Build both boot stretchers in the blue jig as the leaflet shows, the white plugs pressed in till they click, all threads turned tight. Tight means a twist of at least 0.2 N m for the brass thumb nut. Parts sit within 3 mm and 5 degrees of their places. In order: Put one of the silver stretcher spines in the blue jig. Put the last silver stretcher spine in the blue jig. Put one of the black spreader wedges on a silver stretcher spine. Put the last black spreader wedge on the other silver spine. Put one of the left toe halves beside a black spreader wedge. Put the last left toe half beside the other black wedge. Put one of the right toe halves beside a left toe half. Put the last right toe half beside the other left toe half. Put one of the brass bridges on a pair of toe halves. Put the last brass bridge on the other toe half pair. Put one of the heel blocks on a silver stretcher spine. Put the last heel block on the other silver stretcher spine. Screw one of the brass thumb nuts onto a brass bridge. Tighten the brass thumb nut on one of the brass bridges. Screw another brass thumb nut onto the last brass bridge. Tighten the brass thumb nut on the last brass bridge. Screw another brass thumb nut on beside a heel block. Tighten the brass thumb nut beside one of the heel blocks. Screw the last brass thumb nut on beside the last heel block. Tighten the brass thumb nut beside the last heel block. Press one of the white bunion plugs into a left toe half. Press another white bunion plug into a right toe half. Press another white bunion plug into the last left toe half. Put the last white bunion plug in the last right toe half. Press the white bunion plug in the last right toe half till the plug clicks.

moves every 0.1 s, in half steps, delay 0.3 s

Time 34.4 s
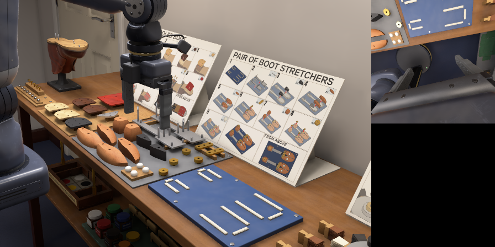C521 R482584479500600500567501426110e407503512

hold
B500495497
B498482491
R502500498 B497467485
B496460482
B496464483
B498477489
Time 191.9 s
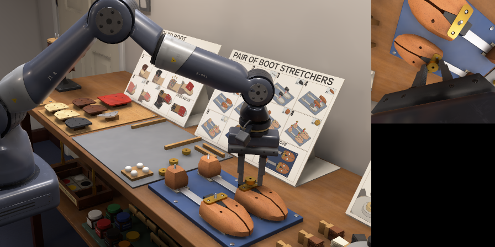C521 R540629494499600502402499481033e464535501

R498498500500386500500
R498498500500386500500
R498498498500386500500
R498498498500386500500
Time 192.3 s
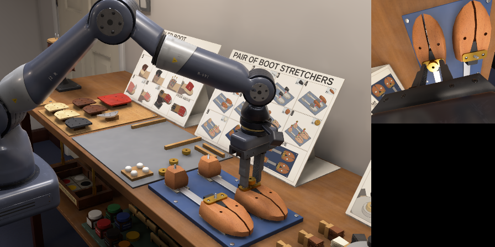C521 R540629495498600501439500421033e464535502

R500498500500386500500
R500498500500386500500
R498498500500388500500
R498498500500386500500
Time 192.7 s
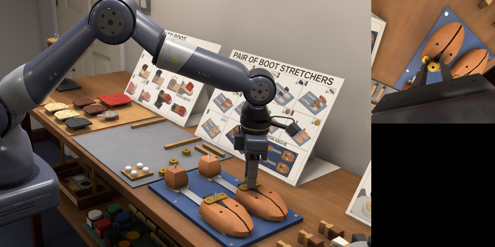C521 R540629494498600500520500402033e464535502

R498498500500388500500
R498498498500388500500
R498498498500388500500
R498498500500386500500
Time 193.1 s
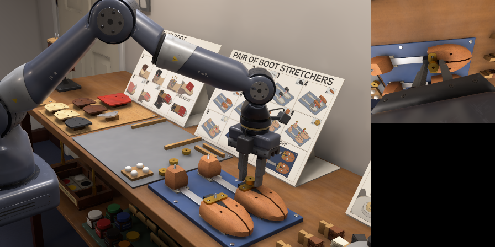C521 R540629494499600499591501460033e464535502

R498498500500388500500
R500498500500388500500
R500498500500394500500
R498498500500434500500
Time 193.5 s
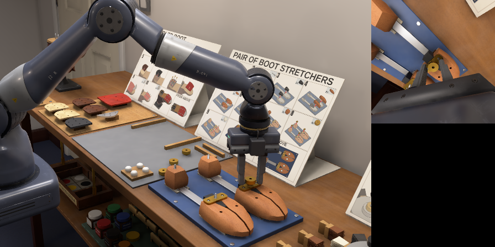C521 R540629494500600499591501541033e463534502

R498498500502476500500
hold
R498500498500500500500
R498500500500500498467
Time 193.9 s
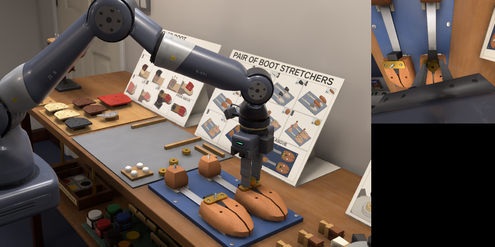C521 R540629495500600500559500580033e463534502

hold
R498498500500500500500
R498498500
R498498500500508500500
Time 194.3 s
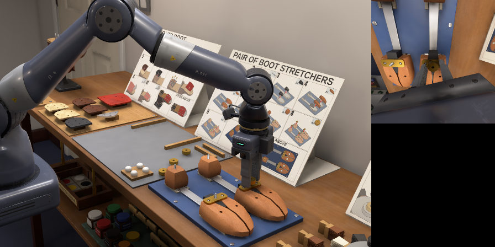C521 R540629494501600500559500581026e463533502

R498498500500548500500
R498498500500590500500
R498498500500608500500
R498498500500612502500
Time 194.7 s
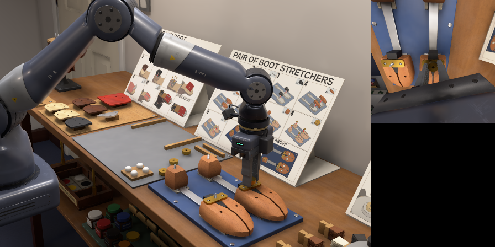C521 R540629494501600499571500571023e463534502

R498498500500614502500
R498498500500612500500
R498498500500614500500
R498498500500614500500
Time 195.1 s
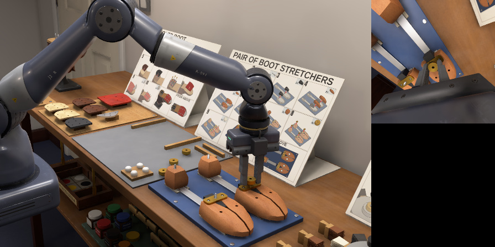C521 R540629494500600498600501506023e463534502

R498498500500614500500
R498498500502614500500
R498498500502614500500
R498498500500614502500
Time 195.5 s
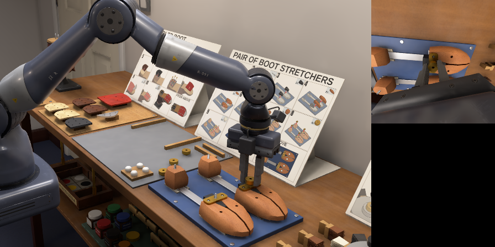C521 R540629494498600498571500430023e464535502

R498498500500612502500
R498498500502614500500
R498498500502614500500
R498498500500614500500
